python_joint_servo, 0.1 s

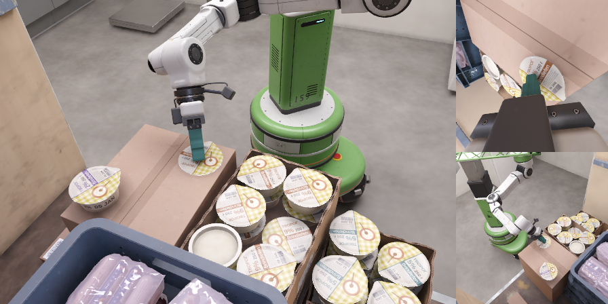R joints 133 80 -90 84 -76 61 -135, 473 -553 401, 58 -12 -81, -80 15 -59, 0. Torso joints 330. Camera 1113 -672 1036, -69 20 -70, 34 94 -6
arm.servo_j([2.313, 1.404, -1.575, 1.464, -1.319, 1.061, -2.348])
arm.gripper.move(0.000)
torso.move(0.330)

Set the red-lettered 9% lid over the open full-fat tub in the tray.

arm.servo_j([2.310, 1.406, -1.573, 1.463, -1.318, 1.062, -2.345])
arm.gripper.move(0.010)
